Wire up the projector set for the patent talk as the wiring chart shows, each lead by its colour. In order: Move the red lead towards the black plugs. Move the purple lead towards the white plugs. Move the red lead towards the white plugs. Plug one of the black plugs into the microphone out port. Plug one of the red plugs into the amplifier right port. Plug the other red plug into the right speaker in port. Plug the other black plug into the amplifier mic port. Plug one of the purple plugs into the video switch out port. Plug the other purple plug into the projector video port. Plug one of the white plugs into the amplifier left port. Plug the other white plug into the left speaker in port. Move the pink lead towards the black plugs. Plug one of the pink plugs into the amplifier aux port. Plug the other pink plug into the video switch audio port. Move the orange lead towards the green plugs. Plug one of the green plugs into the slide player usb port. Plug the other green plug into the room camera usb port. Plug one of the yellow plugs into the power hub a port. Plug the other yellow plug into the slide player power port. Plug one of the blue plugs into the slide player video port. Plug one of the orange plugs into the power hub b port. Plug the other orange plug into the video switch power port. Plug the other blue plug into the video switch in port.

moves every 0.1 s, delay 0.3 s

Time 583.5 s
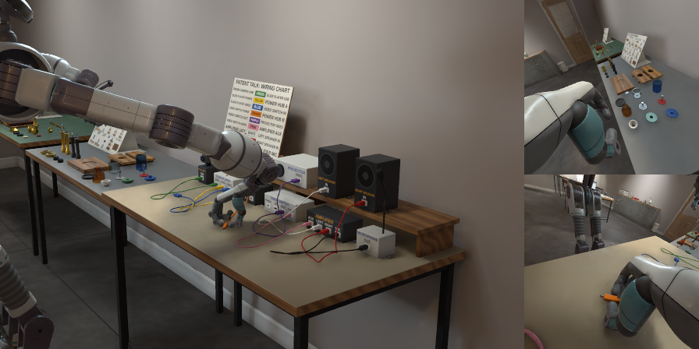C515 R469689791490597478408500539005t524539633i527575635m509554593e433588727 L320630958521597515558500419011t524464633i526420635m508446593e213552931

R500499500t500504500i500495500
R499495499t500504498i500496498m500500499
R497489498t502514492i503486491m500500496
R493480496t504524486i505478484
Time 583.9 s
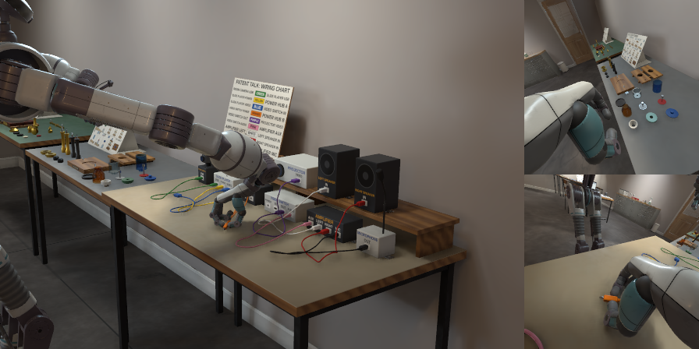C515 R469689791490597478408500539001t524541633i527571636m509554593e433588727 L320630958521597515558500419011t524464633i526420635m508446593e213552931

R488472494500499500500t504525485i505477483m500500496
R477467491500497500500t504526485i504475483m500500496
R466467490500496500500m500500496
R457471489500494501500m500500496
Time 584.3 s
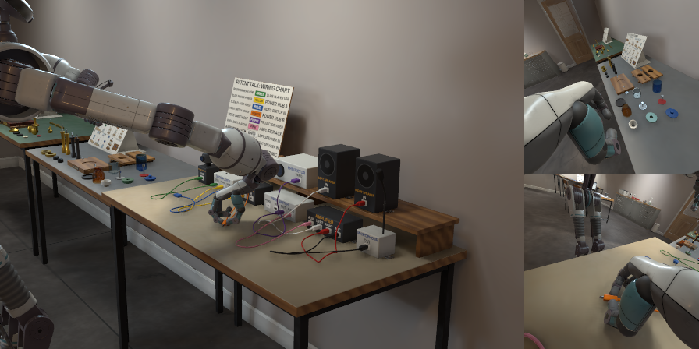C515 R467684790491597478408500539000t525543632i529569635m509555589e434583720 L320630958521597515558500419011t524464633i526420635m508446593e213552931

R454474490500493501500m500500496
R452477494500490501500e497485476
R453480499500487501500m500500496e499487487
R457485508500483502500e502492504
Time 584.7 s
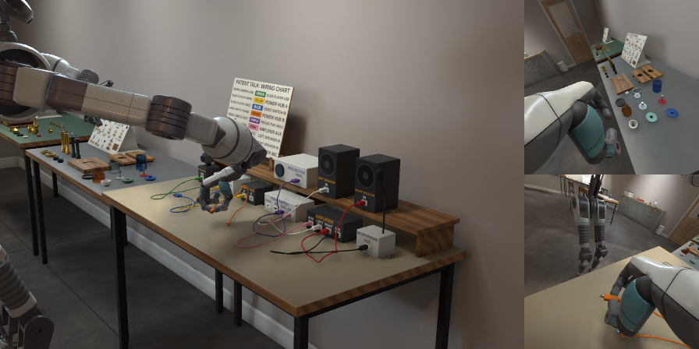C515 R453671786493597477405501532000t524544632i527569635m509555584e433576705 L320630958521597515558500419011t524464633i526420635m508446593e213552931

R462490517500480502500
R468495525500477501500m500501498
R473500529499475501500
R480503531499474501500
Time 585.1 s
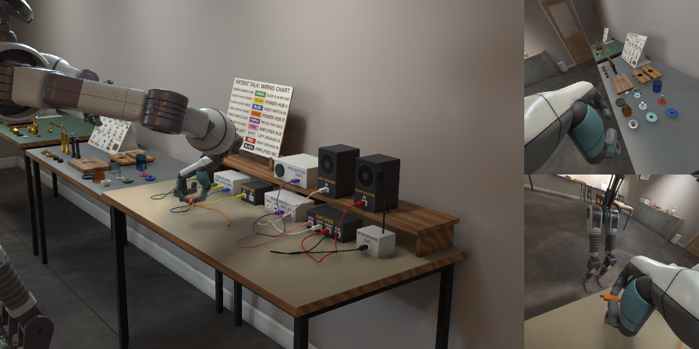C515 R436664787497597477401501513000t524544632i527569635m509555580e433572704 L319630958521597515558500419011t524464633i526420635m508446593e213552931

R485504532499474500500
R492505531500473500500
R496506529500472500500
R501507528500472500500e500499546
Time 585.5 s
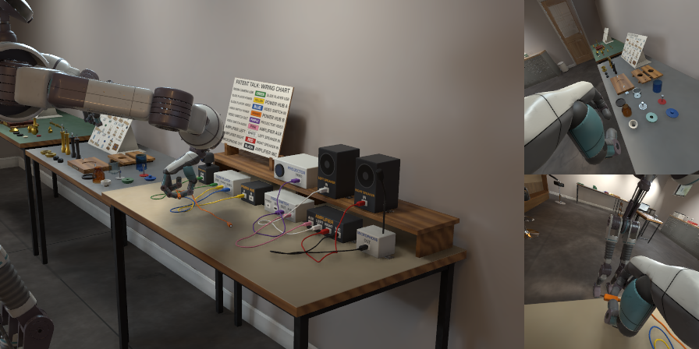C515 R426664798505597477402500479000t524544632i527569635m509556579e436574722 L320630958521597515558500419011t524464633i526420635m508446593e214552931

R505508526500472500500
R510508525500471500500
R513510523500471499500
R516510522500472499500e497487537
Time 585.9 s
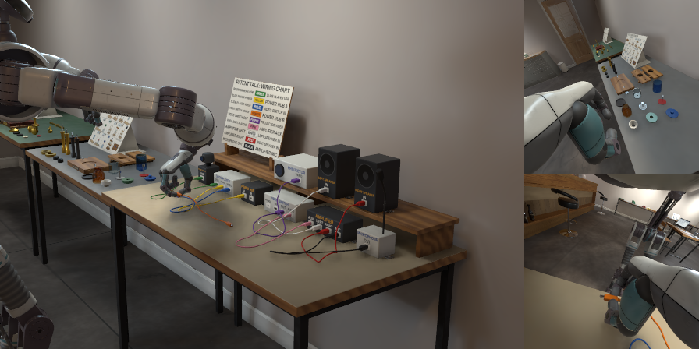C515 R426667809513597480417500444000t524544632i527569635m509556579e436574740 L320630958521597515558500419011t524464633i526420635m508446593e214552931

R518509521501472499500e497481535
R521508521502472499500e497484528
R522509520503472499500
R524510519503473499500
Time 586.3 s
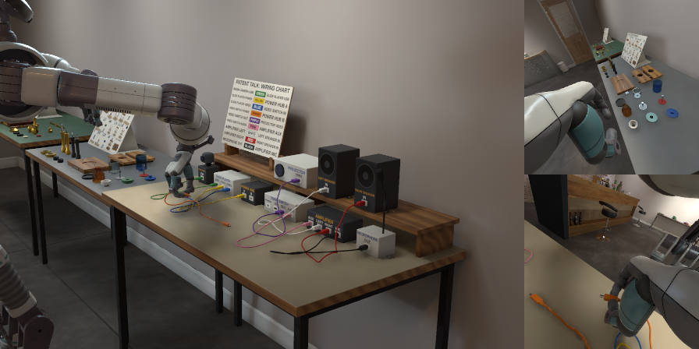C515 R431671819520597487446500416000t524544632i527569635m509556579e435571755 L320630958521597515558500419011t524464633i526420635m508446593e213552931

R526508519504474499500
R529508518506474499500
R531508517507474500500
R533508516508475501500e503501487
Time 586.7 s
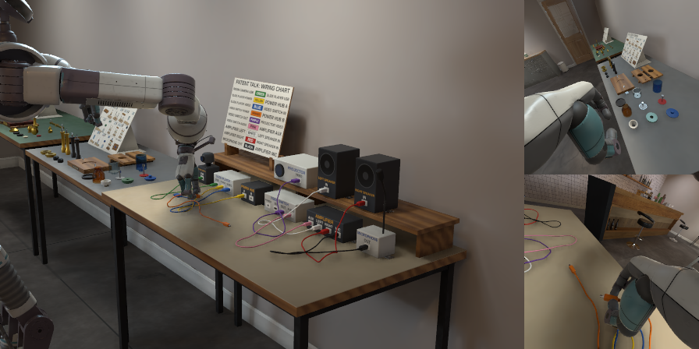C515 R440674828523597498481503402000t524544632i527569635m509556579e433568761 L320630958521597515558500419011t524464633i526420635m508446593e213552931

R535508515508476501500
R536509514508477502500
R536510515508478502500
R533512515507482502500
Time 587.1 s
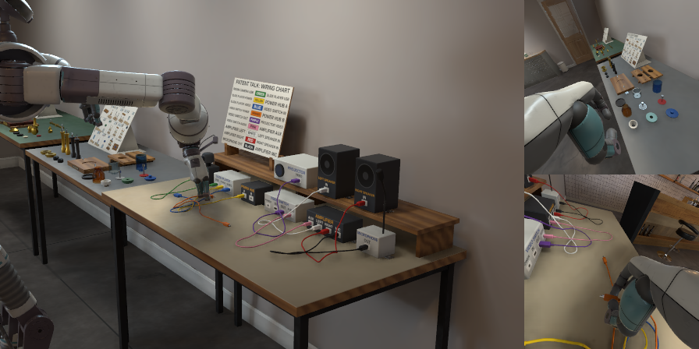C515 R453677836519597514516511402000t524544632i527569635m509556579e434568758 L320630958521597515558500419011t524464633i526420635m508446593e213552931

R528514514505488501500
R519512511503494501500
R511509507
R506505503
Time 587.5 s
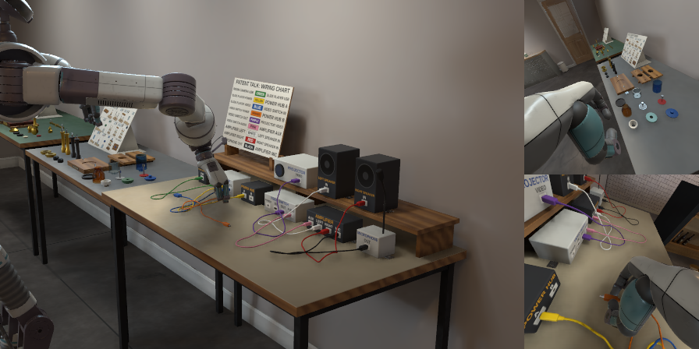C515 R466681842510596527541520411000t524544632i527569635m509556579e434570756 L320630958521597515558500419011t524464633i526420635m508446593e213552931

hold
R501501500
hold
hold
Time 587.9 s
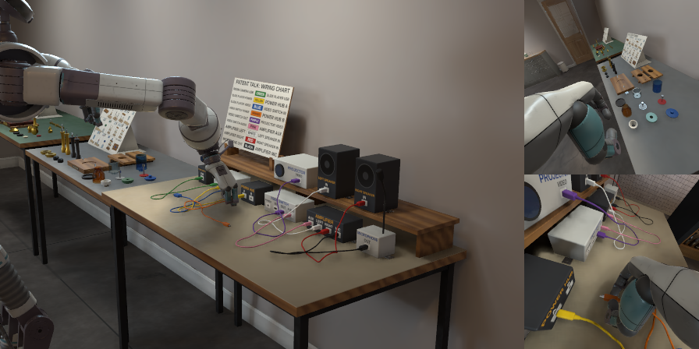C515 R470684845508596528544522413000t524544632i527569635m509556579e434572758 L320630958521597515558500419011t524464633i526420635m508446593e213552931

hold
R501500501501500499500
R503500502501500498500
R507500504502500497500
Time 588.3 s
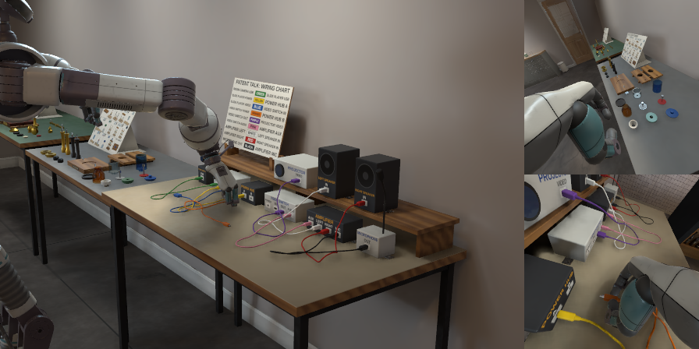C515 R470685845508595529544522413000t524544632i527569635m509556579e434572758 L320630958521597515558500419011t524464633i526420635m508446593e213552931

R510501507503499496500
R514502509504499495500
R516502511504499495500
R518501513504500495500
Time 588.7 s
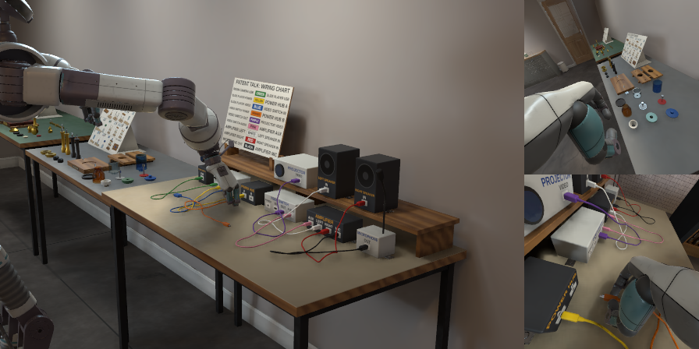C515 R473685847512594531545523414000t524544632i527569635m509556579e434572758 L320630958521597515558500419011t524464633i526420635m508446593e213552931

R518501513503500496500
R516501511
R514500509
R509499508
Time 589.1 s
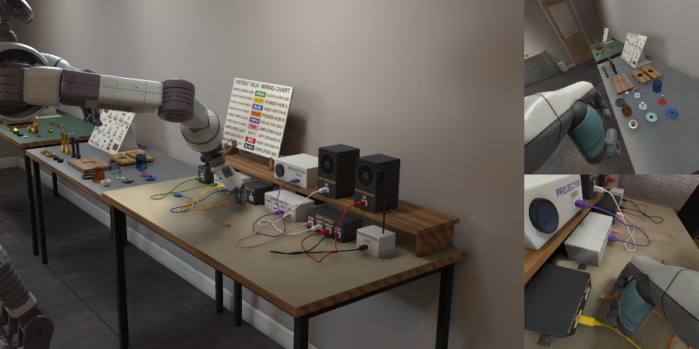C515 R480685852517592536547524415000t524544632i527569635m509556579e433574761 L320630958521597515558500419011t524464633i526420635m508446593e213552931

R506499505
hold
Rt504525486i506475481
hold
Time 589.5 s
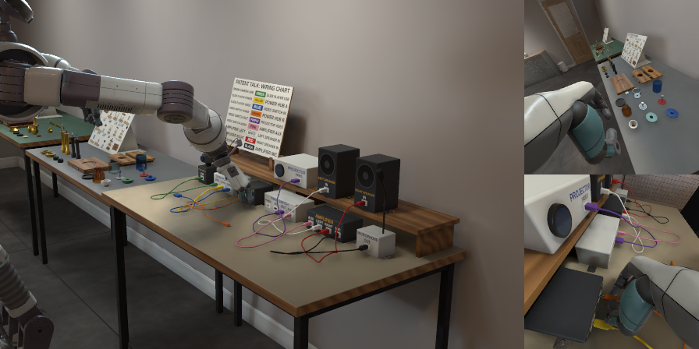C515 R484685855518592536547524415000t524544632i527569635m509556579e432575764 L320630958521597515558500419011t524464633i526420635m508446593e213552931

R501499501
hold
R502499502
R503499504500501500500
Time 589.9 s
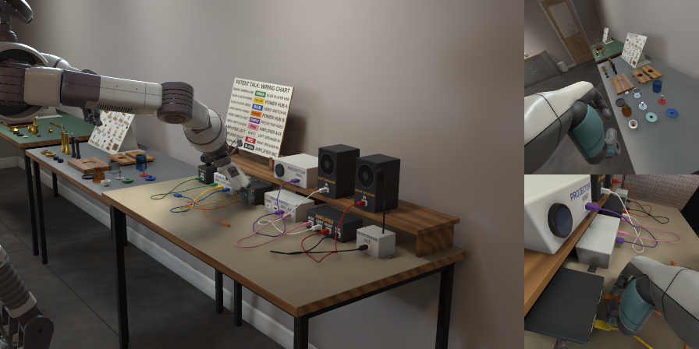C515 R484685855518592536547524415000t524544632i527569635m509556579e432576764 L320630958521597515558500419011t524464633i526420635m508446593e213552931

R504499505
R505499504500501500500
R506499504
R506499505
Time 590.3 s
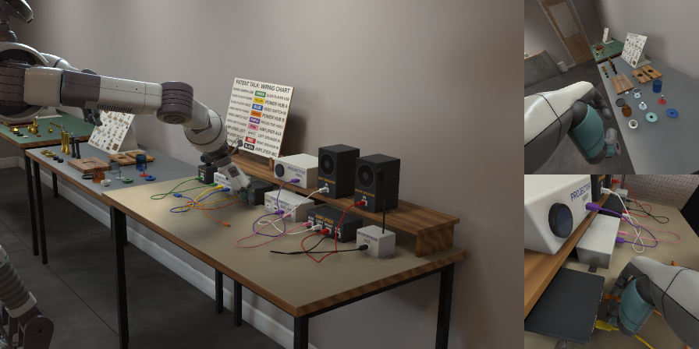C515 R485686855518592536546524415000t523544632i527569635m509556579e431576765 L320630958521597515558500419011t524464633i526420635m508446593e213552931

R506499506
hold
R503498503
R501499501
